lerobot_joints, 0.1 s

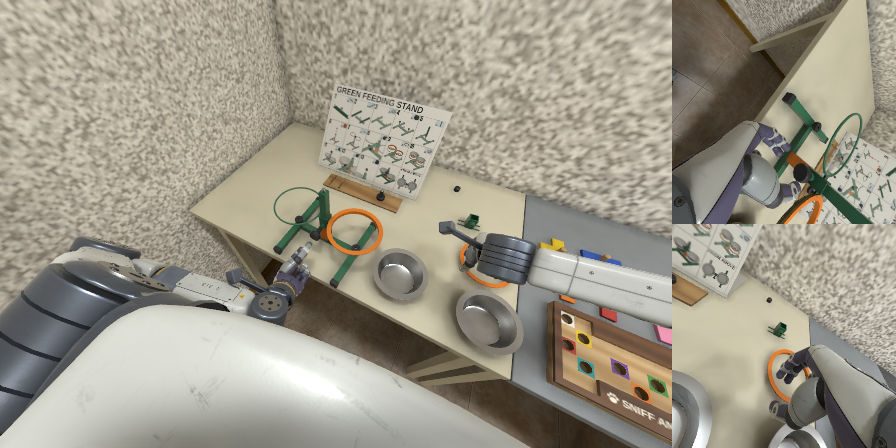R joints 83 43 -110 120 34 -79 106, 507 -164 957, 2 0 -100, 96 -27 2, 32, tips 15 23 124, 24 70 126, 6 71 126, -10 41 66, -21 39 60. L joints 11 59 -79 137 -36 -87 -111, 370 237 944, 100 -9 0, -4 -42 91, 46, tips 15 -17 125, 24 -77 126, 7 -77 125, -9 -40 66, -22 -39 60. Torso joints 791. Base. Head 24 54. Camera 117 30 1494, 54 24 -81, 41 -91 0
{"right_j1.pos": 83.4, "right_j2.pos": 43.4, "right_j3.pos": -109.7, "right_j4.pos": 119.9, "right_j5.pos": 34.2, "right_j6.pos": -78.9, "right_j7.pos": 106.3, "right_grip.pos": 34, "right_thumb_x.pos": 15.0, "right_thumb_y.pos": 23.2, "right_thumb_z.pos": 124.2, "right_index_x.pos": 24.1, "right_index_y.pos": 70.2, "right_index_z.pos": 125.7, "right_middle_x.pos": 6.5, "right_middle_y.pos": 70.8, "right_middle_z.pos": 125.7, "right_ring_x.pos": -9.8, "right_ring_y.pos": 40.6, "right_ring_z.pos": 65.9, "right_little_x.pos": -21.2, "right_little_y.pos": 39.5, "right_little_z.pos": 59.6, "left_j1.pos": 11.1, "left_j2.pos": 58.5, "left_j3.pos": -78.6, "left_j4.pos": 137.1, "left_j5.pos": -35.7, "left_j6.pos": -87.3, "left_j7.pos": -111.4, "left_grip.pos": 48, "left_thumb_x.pos": 15.2, "left_thumb_y.pos": -16.6, "left_thumb_z.pos": 124.5, "left_index_x.pos": 24.0, "left_index_y.pos": -77.2, "left_index_z.pos": 125.9, "left_middle_x.pos": 6.6, "left_middle_y.pos": -77.4, "left_middle_z.pos": 125.4, "left_ring_x.pos": -9.5, "left_ring_y.pos": -40.0, "left_ring_z.pos": 65.8, "left_little_x.pos": -21.6, "left_little_y.pos": -38.9, "left_little_z.pos": 59.5, "t1.pos": 791.3, "forward.pos": 0.0, "left.pos": 0.0, "turn_left.pos": 0.0, "pan.pos": 24.3, "tilt.pos": 53.7}

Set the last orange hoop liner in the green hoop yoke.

{"right_j1.pos": 81.0, "right_j2.pos": 46.2, "right_j3.pos": -110.4, "right_j4.pos": 114.9, "right_j5.pos": 33.1, "right_j6.pos": -75.8, "right_j7.pos": 106.9, "right_grip.pos": 33, "right_thumb_x.pos": 15.1, "right_thumb_y.pos": 23.0, "right_thumb_z.pos": 124.2, "right_index_x.pos": 24.1, "right_index_y.pos": 70.3, "right_index_z.pos": 125.7, "right_middle_x.pos": 6.5, "right_middle_y.pos": 70.8, "right_middle_z.pos": 125.7, "right_ring_x.pos": -9.8, "right_ring_y.pos": 40.6, "right_ring_z.pos": 65.9, "right_little_x.pos": -20.9, "right_little_y.pos": 39.5, "right_little_z.pos": 59.3, "left_j1.pos": 11.1, "left_j2.pos": 58.5, "left_j3.pos": -78.6, "left_j4.pos": 137.0, "left_j5.pos": -35.7, "left_j6.pos": -87.2, "left_j7.pos": -111.4, "left_grip.pos": 48, "left_thumb_x.pos": 15.1, "left_thumb_y.pos": -16.1, "left_thumb_z.pos": 124.5, "left_index_x.pos": 23.6, "left_index_y.pos": -77.4, "left_index_z.pos": 125.8, "left_middle_x.pos": 6.6, "left_middle_y.pos": -77.6, "left_middle_z.pos": 125.4, "left_ring_x.pos": -9.4, "left_ring_y.pos": -40.0, "left_ring_z.pos": 65.9, "left_little_x.pos": -21.4, "left_little_y.pos": -38.9, "left_little_z.pos": 59.6, "t1.pos": 791.8, "forward.pos": 0.0, "left.pos": -0.1, "turn_left.pos": 0.0, "pan.pos": 24.2, "tilt.pos": 53.7}
